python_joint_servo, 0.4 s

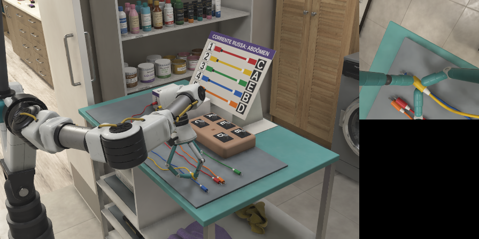R joints 129 73 -119 108 -99 99 123, 472 -454 36, 1 -35 -94, 4 94 -35, 14, tips 0 -16 166, 10 5 167, -11 5 166. Torso joints 251. Base. Camera -176 -1384 832, 49 75 -44, 83 -56 -4
arm.servo_j([2.248, 1.282, -2.077, 1.883, -1.734, 1.730, 2.150])
arm.gripper.move(0.014)
arm.move_thumb(0.000, -0.016, 0.166)
arm.move_index(0.010, 0.005, 0.167)
arm.move_middle(-0.011, 0.005, 0.166)
torso.move(0.251)
base.move(0.000, 0.000, 0.000)

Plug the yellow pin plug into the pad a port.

arm.servo_j([2.202, 1.121, -2.016, 1.661, -1.494, 1.581, 2.216])
arm.gripper.move(0.000)
arm.move_thumb(0.000, -0.007, 0.161)
arm.move_index(-0.003, -0.002, 0.160)
arm.move_middle(0.000, 0.000, 0.161)
